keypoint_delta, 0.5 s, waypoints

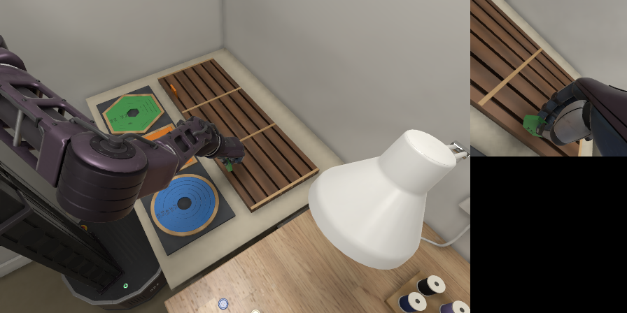R -22 627 431, -4 100 -2, 85 4 52, 2, tips 13 31 104, 20 46 105, 6 46 106, -8 34 49, -17 33 45. Base. Camera 1567, -1 82 58, 100 1 0

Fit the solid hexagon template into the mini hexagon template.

R421496595460489477451496472t501513495i499496499m499494497r499501498l500502498
